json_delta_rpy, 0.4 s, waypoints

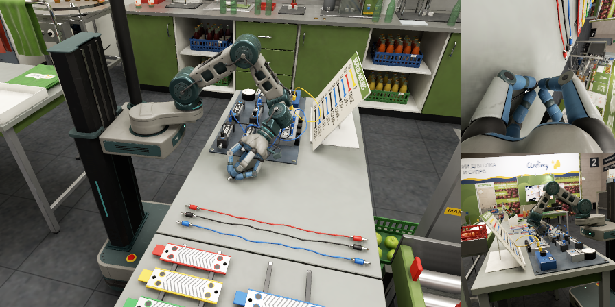R 434 -186 873, -55 -61 -58, -80 18 57, 13, tips 0 -19 154, 14 0 153, 0 14 153, -18 0 154. Base. Camera 572 -1043 1584, -14 80 -59, 99 17 -1

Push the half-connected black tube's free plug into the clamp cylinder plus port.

{"arm": {"position": {"x": -0.3, "y": -0.5, "z": 17.4}, "rotation": {"roll": 0.4, "pitch": 0.3, "yaw": 0.1}, "grip": 0.00, "thumb": {"thumb_x": 0.0, "thumb_y": 5.8, "thumb_z": -2.4}, "index": {"index_x": -7.0, "index_y": 0.0, "index_z": -4.0}, "middle": {"middle_x": 0.0, "middle_y": -7.0, "middle_z": -4.0}, "ring": {"ring_x": 12.6, "ring_y": 0.0, "ring_z": -5.6}}}
